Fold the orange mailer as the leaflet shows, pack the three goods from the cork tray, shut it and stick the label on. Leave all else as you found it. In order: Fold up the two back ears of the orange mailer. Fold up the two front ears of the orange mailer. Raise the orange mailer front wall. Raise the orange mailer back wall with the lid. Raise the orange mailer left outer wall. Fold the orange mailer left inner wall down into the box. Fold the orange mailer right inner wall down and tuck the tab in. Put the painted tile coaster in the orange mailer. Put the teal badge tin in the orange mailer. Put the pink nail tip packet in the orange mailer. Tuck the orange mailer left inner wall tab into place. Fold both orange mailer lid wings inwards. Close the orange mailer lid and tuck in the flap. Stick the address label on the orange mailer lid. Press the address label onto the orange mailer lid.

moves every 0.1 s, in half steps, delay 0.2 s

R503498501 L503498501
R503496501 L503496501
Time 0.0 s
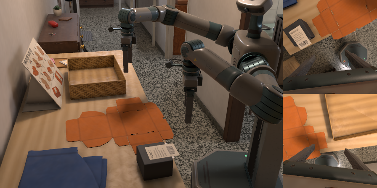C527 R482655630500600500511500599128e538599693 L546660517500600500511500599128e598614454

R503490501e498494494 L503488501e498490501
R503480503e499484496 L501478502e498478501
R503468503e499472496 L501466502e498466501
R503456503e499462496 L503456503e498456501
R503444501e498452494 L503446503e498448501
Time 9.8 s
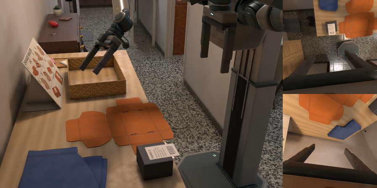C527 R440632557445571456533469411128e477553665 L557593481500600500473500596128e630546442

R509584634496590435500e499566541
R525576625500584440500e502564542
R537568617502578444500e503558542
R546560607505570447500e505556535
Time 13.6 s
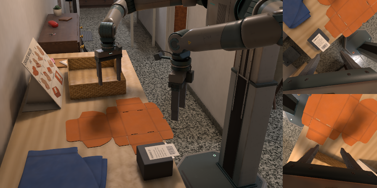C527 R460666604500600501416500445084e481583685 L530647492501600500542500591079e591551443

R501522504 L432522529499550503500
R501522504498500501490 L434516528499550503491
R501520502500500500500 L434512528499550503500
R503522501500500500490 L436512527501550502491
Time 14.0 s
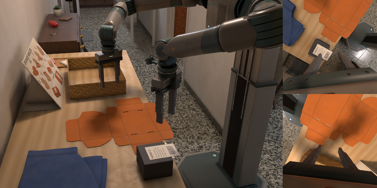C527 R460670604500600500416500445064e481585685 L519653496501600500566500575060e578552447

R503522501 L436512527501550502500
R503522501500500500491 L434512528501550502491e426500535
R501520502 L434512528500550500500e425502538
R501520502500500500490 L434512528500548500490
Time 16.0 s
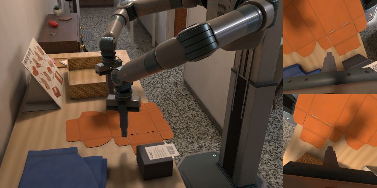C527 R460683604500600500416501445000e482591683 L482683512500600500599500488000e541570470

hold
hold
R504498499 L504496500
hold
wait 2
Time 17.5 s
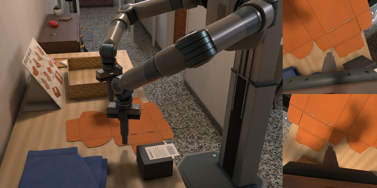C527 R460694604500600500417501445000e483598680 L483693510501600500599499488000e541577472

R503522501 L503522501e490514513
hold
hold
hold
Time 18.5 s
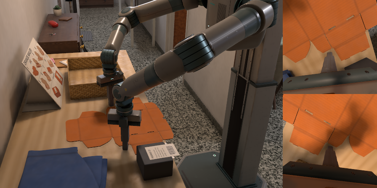C527 R460698603500600500417500444000e484600679 L483699510500600500599500489000e540579473

R501498491 L495496515
R502494493 L497492510
R502488495 L500488506
R502480495 L500480504
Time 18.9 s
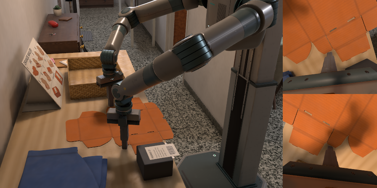C527 R460698602500600500417500445000e484600678 L482698512500600499599499489000e539580474

R504472494 L500472506
R505464491 L499464509
R506458487 L497458514
R507452480 L495452521
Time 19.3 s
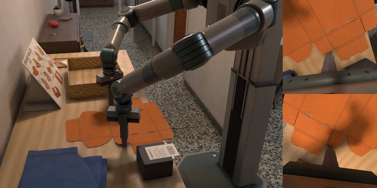C527 R460695602500600501417500444000e483599678 L482695512500600499599499489000e539578473

R511450472e490472485 L495450530503500501500
R513448461495500498500 L490450540505500502500
R515452451492500497500 L487452550510500503500
R520460441485500495500 L485460562514500503500e487488511
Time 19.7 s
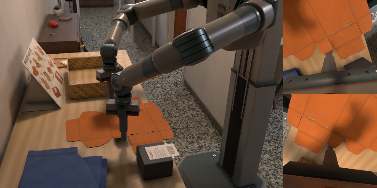C527 R461688598500600500417500445000e482595677 L481688516500600500599500489000e539573473

R521470432483500496500 L484470569517500504500
R522484429481500495500 L482484574519500505500
R523496427479500495500 L480496576520500507500
R521510427479500495500 L480512576522500506500
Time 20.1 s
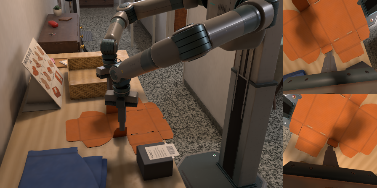C527 R464682587502600491417497445000e481594674 L478682527498600509599503489000e537571474

R520522430479500495500 L482526574522500506500
R518534437481500495500 L484540564519500505500e490548519
R516544447481500495500 L487548554517500506500e489552521
R514548458 L491552542512500504500
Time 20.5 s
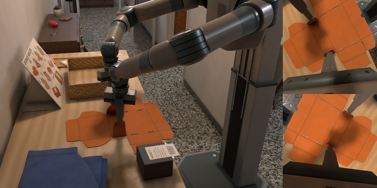C527 R466685577505598481417493445000e483599670 L476685537495598519599507489000e536577476

R510548470491500499500 L493550533
R507542480496500500500 L496542523
R508534486 L500534515
R506522493 L501522508
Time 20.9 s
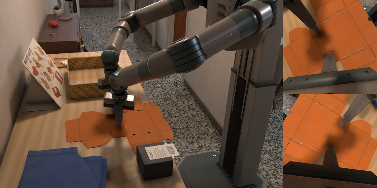C527 R467693571506597475416491446000e485605667 L474693543494597525599509490000e535584480

R504508499 L501508504
R500486511503500501500 L505486491
R497464525504500500500 L509464479497500499500
R492434544508500503500e481452529 L514434460493500498500e511448474
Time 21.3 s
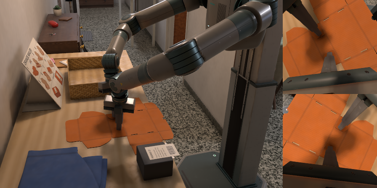C527 R468696570506597475417491446000e485607666 L474695544494597525599509490000e535586481

R492412561510500505500 L524412446488500496500
R505408580515500505500 L544406436483500496500
R521418593519500503500 L564418434481500495500
R552452594519500503500 L590452445483500494500
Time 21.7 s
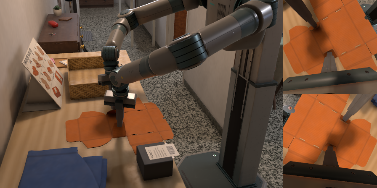C527 R467684578504598480417492445000e482598673 L477684536495598519599507489000e538576475

R576488590516500502500 L611488461485500495500e540470461
R596516587514500503500 L625516475487500494500e541484462
R604526584513500501500 L632526481488500496500
R606530583511500502500e514514546 L633530484490500495500
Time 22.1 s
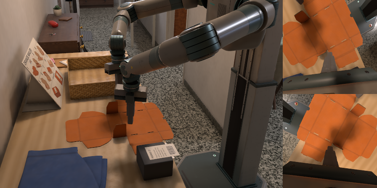C527 R477679592502599489417495445000e483594683 L493679528497599510599504489000e545569467

R607532583511500502500 L634530486490500495500
R607532581511500502500 L634530486490500495500e556540463
R604532580511500500500 L630532486490500495500e561552463
R591538568509500501500 L609538487492500497500e552556473
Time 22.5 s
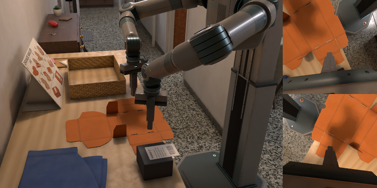C527 R494684605500600495417498445000e485597691 L514684525499600504599502489000e552571461

R571546554 L586548490493500498500e533546485
R543552533504500500500 L554552494
R522552517 L527552498497500499500
R507546506 L509544501
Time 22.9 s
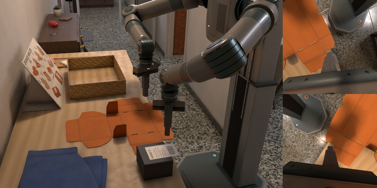C527 R507691614500600499417499445000e489602695 L529691522500600500599500489000e560579457

R503536501 L503536501
R503524501 L503522501
hold
hold
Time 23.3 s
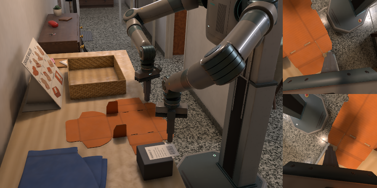C527 R508698615500600500417500445000e490606694 L530698522500600500599500489000e559583458

hold
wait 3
R504500494 L501498502
R505500490 L500498504
R505500485 L498498507
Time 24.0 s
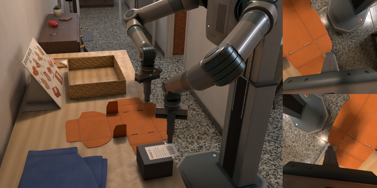C527 R508698615500600500417500445000e490607694 L530698522500600500599500489000e559584458

R504498488 L499498509
R503494492 L498492507
R503488497 L500486504
R503480497 L500480506
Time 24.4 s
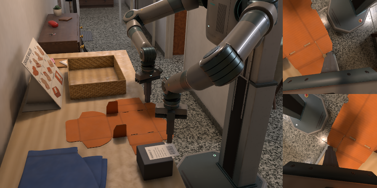C527 R508698613500600500417500445000e490607692 L530698523500600500599500489000e558584459

R502474495 L500474506
R503466492 L500466511
R506460487 L497460514
R507454480 L495454521
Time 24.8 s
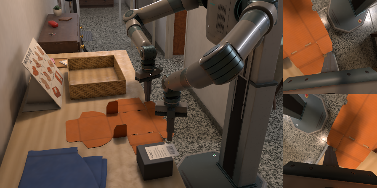C527 R508695613500600501416500445000e489606692 L530695523500600499599500489000e558582458

R511450472 L492450529
R513448461495498498500 L490450540504500500500
R515452451490498497500 L487452550510500503500
R518462441486498497500 L485462560514500503500e482486509
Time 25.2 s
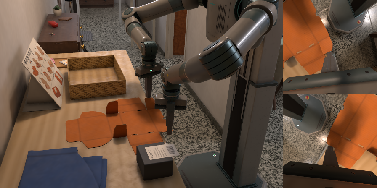C527 R509688609500600500417500445000e487603689 L529687527500600499599500489000e557578459

R519470433481500497500 L483470567517502506500e482496514
R521484427481500495500 L482484574519502505500e480506514
R521494427480500493500 L480496576520500507500e481518516
R521510427478500494500 L480512576522500506500
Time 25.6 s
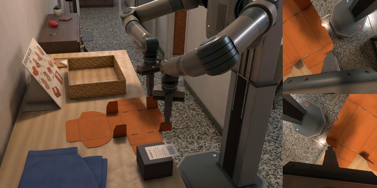C527 R511683599502600492417497445000e486603685 L527682537498600508599503489000e554577460

R521522432479500495500 L481526572521500505500
R518536437479500495500 L484540564519500505500
R516544447481500497500 L487548554517500506500
R514548458486500497500 L491552542512500504500
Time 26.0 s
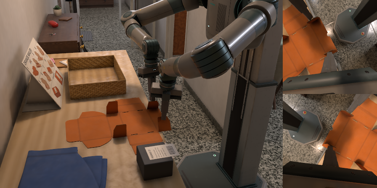C527 R514685588505598481417494445000e487608681 L524685548496598519599506489000e551582463

R510548470 L493550533508500503500
R507542480 L494544524
R506536487 L498536518
R503522492 L498522511
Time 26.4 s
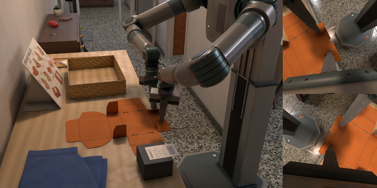C527 R516693582506597475417492446000e490614679 L522693554494597525599508490000e551590466

R504508499 L501508504
R500486511e493484505 L503484492498500501500
R496466523503500501500 L506462478497500499500
R490438540507502502500 L510430460495496498500
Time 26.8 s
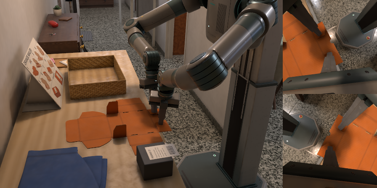C527 R516695581506597475417491446000e491616678 L522695555494597524599509490000e550592467

R491418553511506502500 L511408451494492496510
R494416560513516501500 L506408459498480494507e527432466
R503426561514528499500 L495424481503472492512e518446476
R516444558513536495500 L483460517506468489500
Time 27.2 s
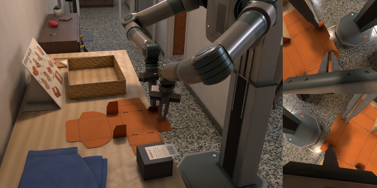C527 R514685588504598480415493448000e488608682 L523683548494597522600507494004e554582461

R532466554510540494500 L473492551508470488540
R551496542506538493500 L468514577508472488533
R563526534500534494500 L467528586508474488539
R551548521498524494500 L471538580507478491500
